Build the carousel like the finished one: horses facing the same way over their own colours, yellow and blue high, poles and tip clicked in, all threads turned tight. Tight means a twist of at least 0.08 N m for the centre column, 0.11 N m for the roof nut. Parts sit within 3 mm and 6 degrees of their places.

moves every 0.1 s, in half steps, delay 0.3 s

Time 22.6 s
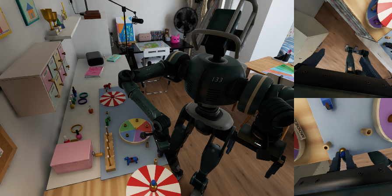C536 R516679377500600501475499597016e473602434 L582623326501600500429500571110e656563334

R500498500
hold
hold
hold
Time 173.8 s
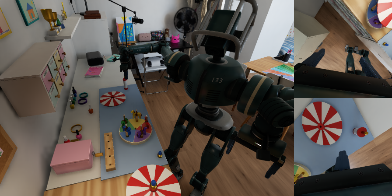C536 R460648521500600500518500598000e529598550 L582623326501600500429500571110e656563334

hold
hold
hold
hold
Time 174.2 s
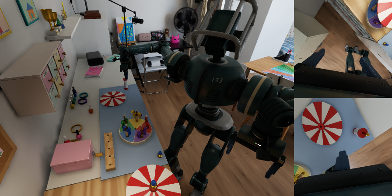C536 R460648521500600500518500598000e529598550 L582623326501600500429500571110e656563334

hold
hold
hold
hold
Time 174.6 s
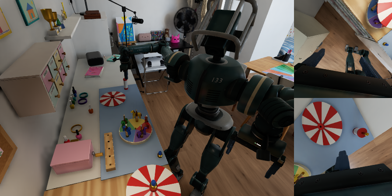C536 R460648521500600500518500598000e529598550 L582623326501600500429500571110e656563334

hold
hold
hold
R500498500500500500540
